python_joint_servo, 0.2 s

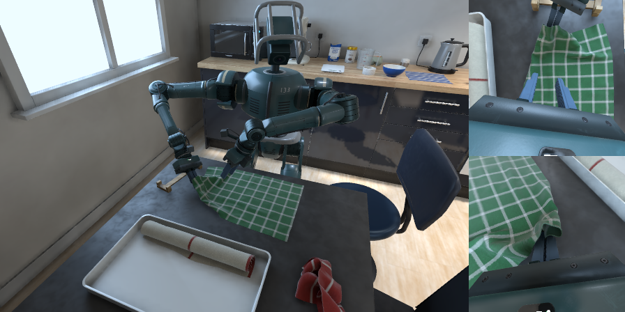R joints 92 75 -119 117 -88 17 -37, 455 -225 32, 48 59 -65, 86 -44 25, 2. L joints 105 12 -107 85 -63 54 -49, 474 -86 138, 1 -45 -90, -92 35 -18, 36. Torso joints 273. Base. Camera 1214 147 705, -81 -23 -54, -27 96 0
right.servo_j([1.606, 1.308, -2.084, 2.042, -1.529, 0.293, -0.653])
right.gripper.move(0.002)
left.servo_j([1.838, 0.210, -1.862, 1.480, -1.095, 0.940, -0.847])
left.gripper.move(0.036)
torso.move(0.273)
base.move(0.000, 0.000, 0.000)

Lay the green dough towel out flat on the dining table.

right.servo_j([1.690, 1.250, -2.060, 2.027, -1.615, 0.507, -0.717])
right.gripper.move(0.000)
left.servo_j([1.871, 0.258, -1.876, 1.473, -1.164, 1.047, -1.085])
